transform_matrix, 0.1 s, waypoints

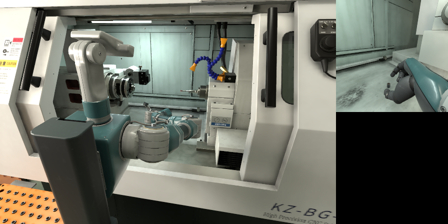R 753 -61 891, 70 11 -70, 50 -78 38, 23, tips 15 20 124, 15 72 125, 6 43 75, -10 40 66, -22 39 60. Camera -407 -310 1480, 89 18 -42, 19 -98 0
matrix: 0.503 0.500 0.705 0.753 0.622 -0.776 0.107 -0.061 0.600 0.385 -0.701 0.891; gripper: 0.023; thumb: 0.015 0.020 0.124; index: 0.015 0.072 0.125; middle: 0.006 0.043 0.075; ring: -0.010 0.040 0.066; little: -0.022 0.039 0.060

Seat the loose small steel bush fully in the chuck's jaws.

matrix: 0.504 0.500 0.705 0.753 0.622 -0.776 0.106 -0.061 0.600 0.385 -0.702 0.881; gripper: 0.022; thumb: 0.014 0.021 0.124; index: 0.015 0.073 0.125; ring: -0.010 0.041 0.066; little: -0.022 0.039 0.059
